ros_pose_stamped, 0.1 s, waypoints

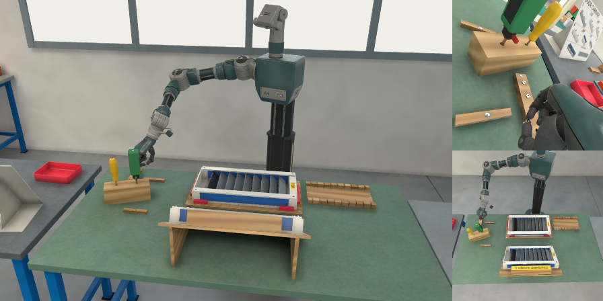R 583 -416 61, 0 0 -100, 95 -31 0, 0, tips 18 37 106, 18 59 107, 7 44 67, -10 42 60, -21 40 54. Base. Camera 1824 705 926, -79 -44 -43, -49 87 0
pose: {position: {x: 0.5827, y: -0.4159, z: 0.0611}, orientation: {x: 0.810, y: 0.587, z: 0.000, w: 0.001}}
gripper: {position: 0.0000}
thumb: {thumb_x: 0.0179, thumb_y: 0.0372, thumb_z: 0.1058}
index: {index_x: 0.0184, index_y: 0.0590, index_z: 0.1069}
middle: {middle_x: 0.0067, middle_y: 0.0443, middle_z: 0.0672}
ring: {ring_x: -0.0103, ring_y: 0.0415, ring_z: 0.0598}
little: {little_x: -0.0212, little_y: 0.0402, little_z: 0.0544}
base: {forward: 0.0000, left: 0.0000, turn_left: 0.000}

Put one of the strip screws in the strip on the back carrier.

pose: {position: {x: 0.5773, y: -0.3562, z: 0.0665}, orientation: {x: 0.804, y: 0.594, z: 0.000, w: -0.001}}
thumb: {thumb_x: 0.0182, thumb_y: 0.0384, thumb_z: 0.1047}
index: {index_x: 0.0190, index_y: 0.0580, index_z: 0.1064}
middle: {middle_x: 0.0067, middle_y: 0.0443, middle_z: 0.0669}
ring: {ring_x: -0.0103, ring_y: 0.0415, ring_z: 0.0606}
little: {little_x: -0.0208, little_y: 0.0401, little_z: 0.0545}
base: {forward: 0.0000, left: -0.0001, turn_left: 0.000}
